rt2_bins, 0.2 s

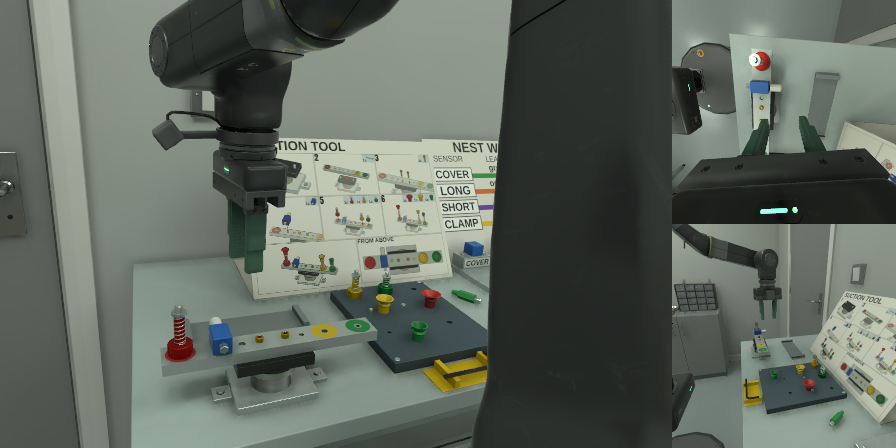R 528 92 161, 0 1 -100, 98 18 0, 42. Base. Camera 18 194 364, 88 -38 -29, -37 -92 7

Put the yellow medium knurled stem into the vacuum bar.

0 149 93 122 127 128 203 157 128 128 128
